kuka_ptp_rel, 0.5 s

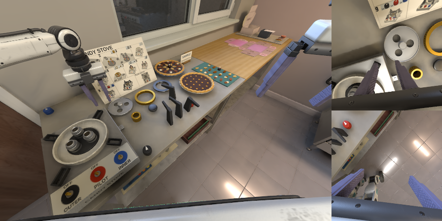R joints 123 73 -92 110 -70 114 -120, 360 -370 282, 0 0 -100, -34 -94 0, 128. L joints 101 40 -103 76 100 -87 -118, 551 272 124, -1 -1 -100, 47 -88 0, 49. Torso joints 388. Base. Camera 148 -5 494, 65 -5 -76, -7 -100 0

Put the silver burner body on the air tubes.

R: PTP_REL {A1 0.06, A2 -0.01, A3 0.04, A4 0.14, A5 0.07, A6 0.03, A7 0.16}
L: PTP_REL {A1 -7.32, A2 -15.30, A3 -0.25, A4 -22.74, A5 0.02, A6 3.58, A7 -5.37}
